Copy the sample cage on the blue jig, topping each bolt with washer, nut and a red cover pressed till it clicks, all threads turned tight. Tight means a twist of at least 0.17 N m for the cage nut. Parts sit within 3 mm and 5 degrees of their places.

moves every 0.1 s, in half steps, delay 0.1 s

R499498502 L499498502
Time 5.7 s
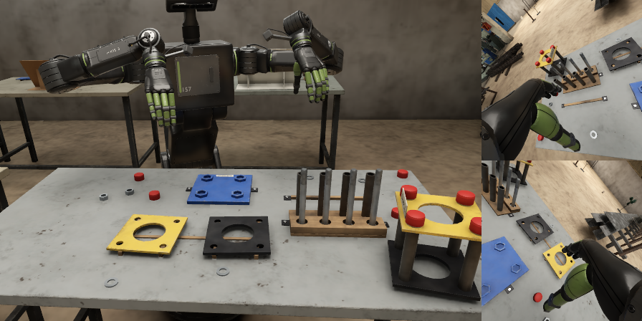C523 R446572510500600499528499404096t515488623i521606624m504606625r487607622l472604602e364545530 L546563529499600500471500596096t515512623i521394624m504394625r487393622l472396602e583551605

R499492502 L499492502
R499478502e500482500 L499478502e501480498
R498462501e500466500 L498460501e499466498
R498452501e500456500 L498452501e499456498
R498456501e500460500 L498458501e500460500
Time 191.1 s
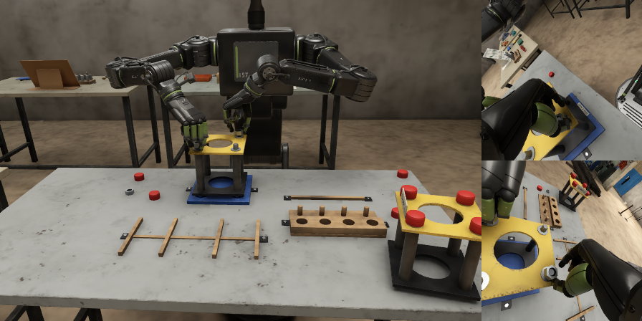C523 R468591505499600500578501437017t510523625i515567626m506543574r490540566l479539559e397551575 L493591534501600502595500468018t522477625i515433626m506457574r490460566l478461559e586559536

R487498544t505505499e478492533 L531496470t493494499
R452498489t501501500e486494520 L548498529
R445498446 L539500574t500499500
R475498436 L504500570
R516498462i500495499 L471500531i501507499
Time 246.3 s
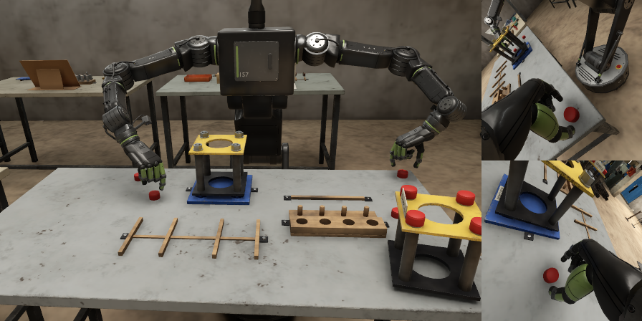C523 R429625510500600500583500445036t515511624i515582625m506543574r490540566l478539560e389558591 L633626535499600501597501477037t515488624i515418626m506456574r490460566l479460559e646551593

hold
hold
R500510500t500505500i500495500 L498510500t500495500i500504500
R500524500 L498524498
R500532502i500495500 L496530498i500505500
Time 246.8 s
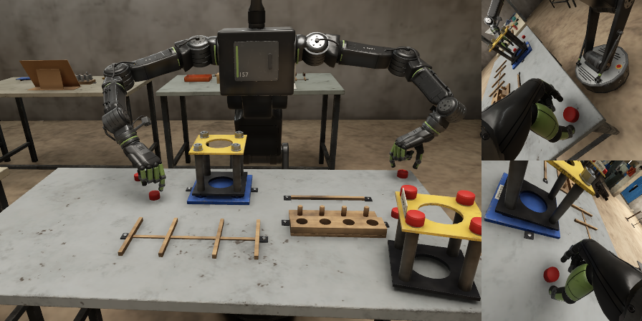C523 R429628510500600500583501445031t515515624i515579625m506543574r490540566l478539560e390559590 L633629534499600501597501477032t515485624i515421626m506456574r490460566l479460559e646552592

R500528502t500504500i500495500 L496528498t500496500i500505500
R498520500i500495500 L498520500t500496500i500505500
R498512502t500504500i500495500 L498512502t500496500i500506500
R500506502t500503500i500495500 Lt500496500i500506500
Rt500504500i500495500 L500500502t500496500i500506500
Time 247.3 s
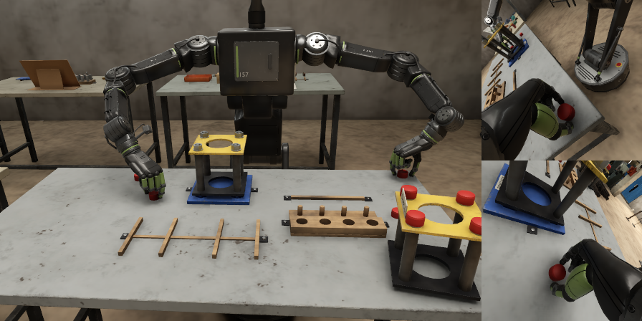C523 R429633510500600500583500445023t515520624i515572625m506543574r490540566l478539560e391561590 L632634534499600501597501477023t515480624i515429626m506456574r490460566l479460559e645555590

Ri500495500 Lt500496500i500506500
Rt500503501i500495500 Lt500496500i500506500
Rt500503501i500494500 Lt500499499i500503499
Rt500502500i500496499 Lt500493498i501508497m500500499r500500499
Rt501508498i501491498m500500498r500500498l501500498 Lt501486497i502514496m500500497r500500497l500500497
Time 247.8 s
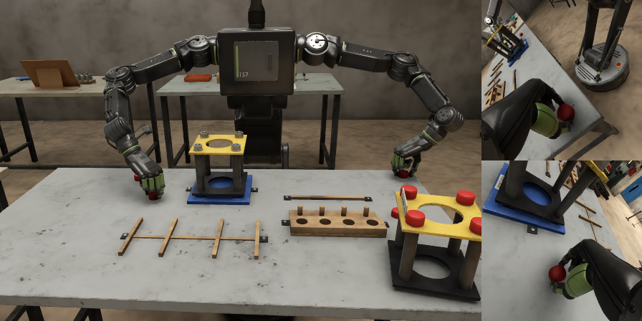C523 R429633510500600500583500445019t515522625i515568626m506543574r490540566l478539560e391561590 L633634534499600501597501477018t515478624i515433625m506456574r491460566l479460559e645555590

R498498502t501514496i502486496m500500497r500500497 Lt501481496i502516495l501500497
R498494502t501516496i502486496l501500497 L496494502m500500497r500500497
R504476502t501517496i502483495m500500497r500500497 L492484503i502516495m500500497r500500497l501499498
R512456501t501517496m500500497r500500497l501500497e494478499 L482472502m500500497l500500498
R526434497m500500497e494470497 L454464503m500500497r500500497l500500498
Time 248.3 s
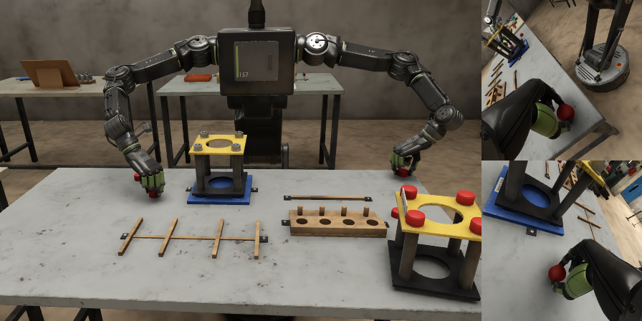C523 R430629510500600500583500445016t515523624i515566625m506543570r490540562l479539556e390559590 L631631534499600501597501477017t515476624i515434625m506456569r491460561l479460555e646553591

R540418495m500500497r500500497l500500498e495470494 L426458504500498500500m500500497r499500497l500500498
R548412495t501514497i502486496m500500497l500500498e499472490 L410454506
R552412494t501509498i502491498m500500497r500501497l500500498e502472484 L404454505m500500497r500499497l500499498
R551412492500498498500t500508498i501492498m500500497l500501498 L400454504
R550414494m500501498 L402456505
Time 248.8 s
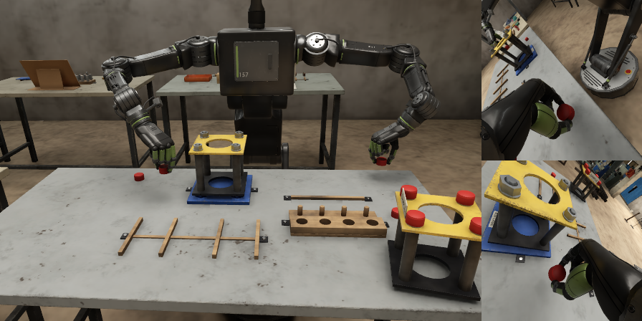C523 R443607508500600500584500445017t515523624i515567625m506543565r490541558l479539553e390551587 L608620535500600501598500478017t515476624i515434625m506456565r490460557l479459552e647549594

R552410496r499501499l500501499 L400456505m500499498r499499499l500499499
R556414496 L400456504e493506477
R564424497 L400458502
R570438498t501509499r500502499l500501500 L400460502r500498499
R566470500 L398462502
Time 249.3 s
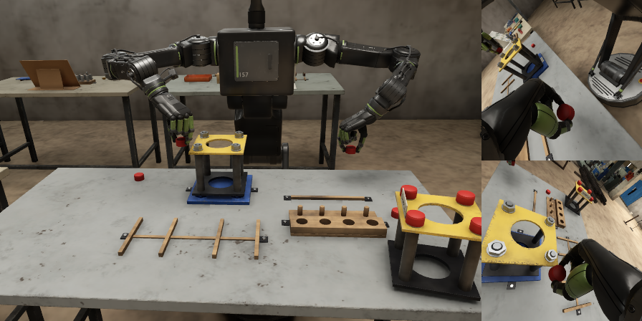C523 R459586507500600500584500445018t515523624i515567625m506544564r490542557l478541552e394545579 L581609535500600501598500478017t515476624i515434625m506455563r490458556l478458551e645551588

R555496502e517494474 L399460500
R530506503 L399462500
R508502503 L397464500
L395464500
L395464498
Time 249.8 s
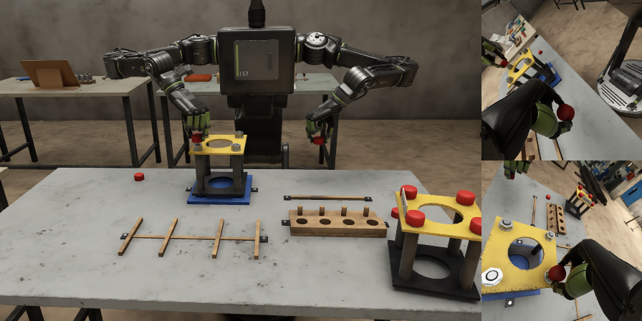C523 R466586507500600500584500445018t515523624i515567625m506544564r490543556l478541552e396544575 L554599534500600501598500478017t515476624i515434625m506455563r490457556l478458551e636558571

L395466498
L399466500e433508423
L399464500e429500426
L399466500e422498431
L395466500e414494435
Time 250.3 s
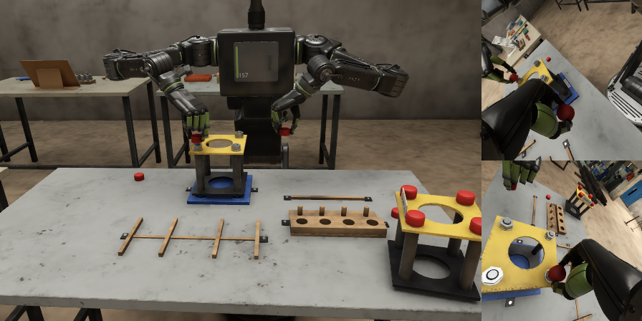C523 R466586507500600500584500445018t515523624i515567625m506544564r490543556l478541552e396545575 L526590533500600501598500478017t515476624i515434625m506455563r490457556l478458551e617561550

L398468502
L398472502
L400478502
L418492501
L442504503
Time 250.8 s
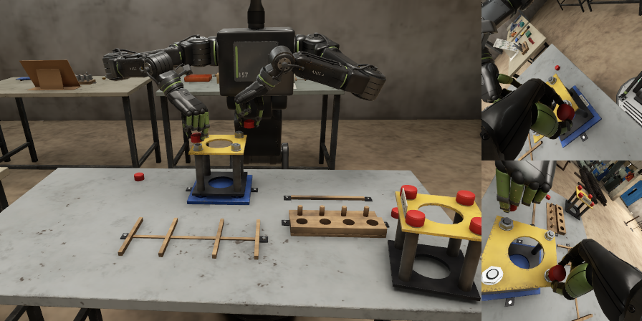C523 R466586507500600500584500445018t515523624i515567625m506544564r490543556l478541552e396545575 L499585533500600501598500478017t515476624i515434625m506455563r490457556l478458551e593558538

L472506503
L494502503t503482496
hold
hold
hold
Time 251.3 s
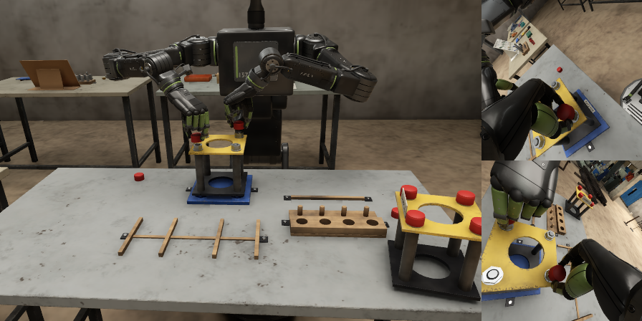C523 R466586507500600500584500445018t515523624i515567625m506544564r490543556l478541552e396545575 L495586533500600501598501478017t516476624i515434625m506455563r490457556l478458551e590559537

hold
L504498502
hold
L504498502t500483495
hold
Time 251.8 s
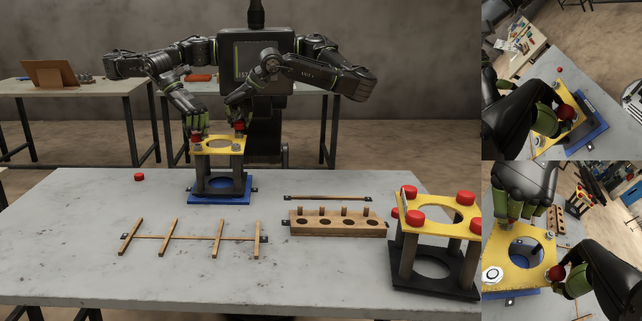C523 R466586507500600500584500445018t515523624i515567625m506544564r490543556l478541552e396545575 L496586533500600501598501478017t516476624i515434625m506455563r490457556l478458551e590559537

hold
hold
R504500502 L500502502498502500500
R504502502500502502500 L500506504
R504508502 L500510504
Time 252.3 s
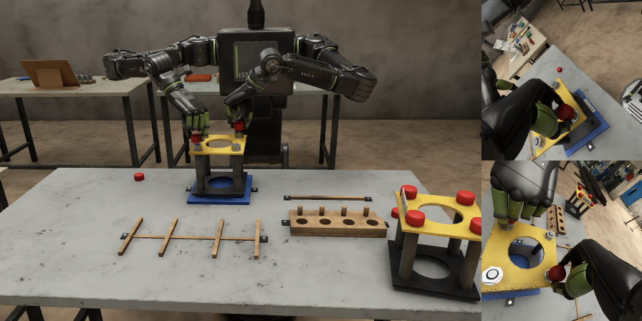C523 R466587507500600500583500445018t515523624i515567625m506544564r490543556l478541552e396545575 L495587533500600500597500477017t515476624i515434625m506455563r490457556l478458551e590560537

R504512502 L502514502
R502520504 L502518502
R502522502 L502520502
R502514502e500500500 L502514502
hold
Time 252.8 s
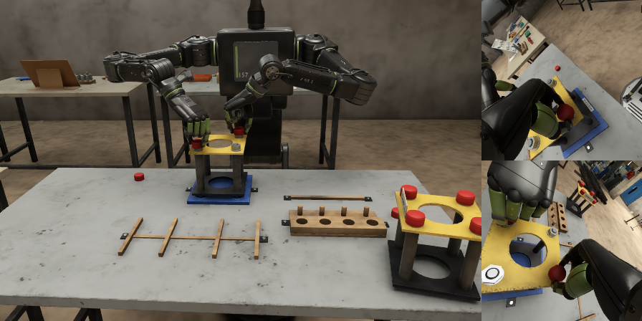C523 R466592507499600500583501445018t515523624i515567625m506544564r490543556l478541552e396546575 L495591533500600500597500477017t515476624i515434625m506455563r490457556l478458551e590562538

hold
hold
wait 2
Lt503483496
R504496504
hold
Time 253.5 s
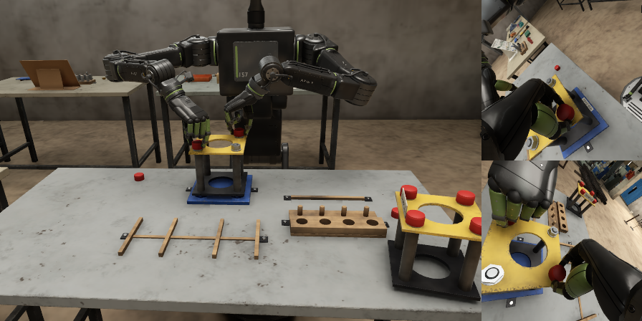C523 R466591507499600500583500445018t515523624i515567625m506544564r490543556l478541552e396546575 L495592533500600500597500477017t515476624i515434625m506455563r490457556l478458551e590562538

hold
R502498502
Rt500507499i501493499 Lt502487497i502512497
R502498502500502500500t500502500i500498500 L502498504500502500500t501495499i501504499
Rt500499500i500501500 L502498502500504500500t500501500i500499500
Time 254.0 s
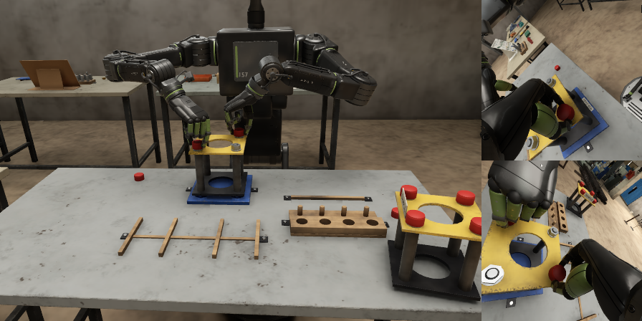C523 R467591507499600500583501445018t515523624i515567626m506544564r490543556l478541552e396546575 L495592533500600500597500477017t515476624i515434625m506455563r490457556l478458551e590562538

Rt500497500i500503500 Lt500503500i500497500
Rt500495500i500505500 Lt500505500i500496500
Rt500488500i500514500m500499505r500498503l500500502 Lt500513500i500485500m500501505r500502504l501502502
R502494502t500491500i500512500m500499507r500499503l500500503 L502494502t500510500i500488500m500501506r500501504l500501503
R502478502m500499507r500498506l501498505 L502478502t500506500m500500506r500502507l501502506
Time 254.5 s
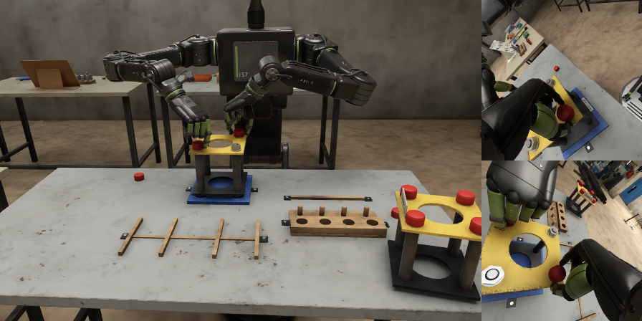C523 R467591507499600500583501444031t514514625i514578626m506543566r490542558l478541553e396546575 L495591533500600500597500475032t515486624i515423626m506456565r490458558l479459552e590562538

R500462504t501499500i501502500m500500505r500499505l501499503 L504462502m500500506
R488462516m500501504r500500504 L519462492500494500500m500500505r500500504l500500503
R469472528r500500502l500500502 L540472479500490500500r500500502l500500502
R445488547500498500500r500500502 L567486466500484500500m500500502r500500502l500500502e558488515
R426502561500496500500 L586498456500478500500
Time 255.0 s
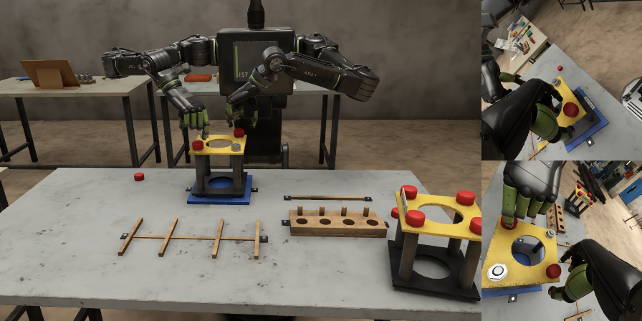C523 R462584511500600500583500444037t515511625i515582626m506544574r490541564l478540558e391544582 L501584530500600500598500480037t515489624i515418625m506456573r490459564l478460558e596558539

R421524563500494500500r500500502l500500501 L593516451500476500500
R422542557500494500500 L595532453500476500500r500500501
R426560553502494500500 L595540451500474500500
R431568546502492500500l501499501 L591542451500474500500
R433572546500492500500 L591542451500472500500
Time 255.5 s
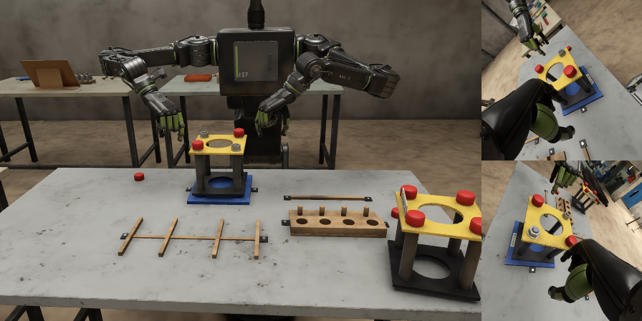C523 R440595526500600500586500448037t515511625i515582626m506544574r490541566l478540559e383546604 L525591517499600500600501504037t515489624i515418625m506456574r490459566l478461559e616561550

R431570546500492502500 L591540451500472500500
R429568548500492502500 L593538451500472500500e545498539
R429566546500492500500 L591536451500472498500
R429566548500490500500 L591536451500470498500
R429562546500490500500 L591536449498472500500
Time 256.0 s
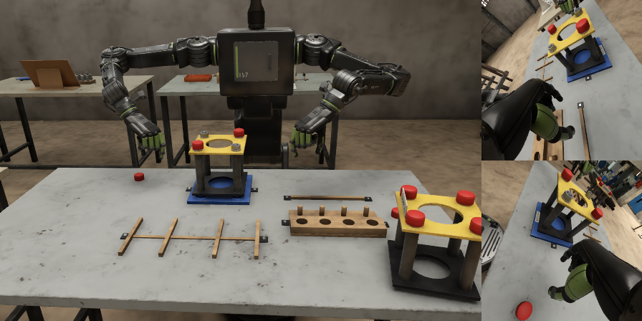C523 R421614538500600500589500455037t515511625i515582626m506544574r490541566l479539560e382546616 L550602503499600501596500530037t515489624i515418625m506456574r490459566l478461559e628561561

R438554541500492502500 L591536449498472500500
R454542534500494502500 L591536451500472500500
R476522519 L591536451500474500500
R493506507 L593536451500476500500
L593536449498476500500
